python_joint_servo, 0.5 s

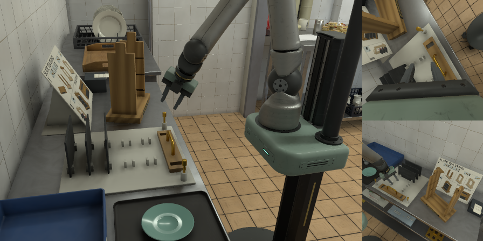R joints 46 8 46 136 -54 32 -13, 430 -91 190, 28 -35 -89, -78 46 -43, 42. Torso joints 583. Base. Camera 671 949 650, -24 -86 -45, -97 25 2
arm.servo_j([0.807, 0.135, 0.804, 2.377, -0.949, 0.558, -0.230])
arm.gripper.move(0.042)
torso.move(0.583)
base.move(0.000, 0.000, 0.000)

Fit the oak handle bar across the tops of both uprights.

arm.servo_j([0.453, 0.406, 0.815, 2.418, -1.366, 0.938, 0.158])
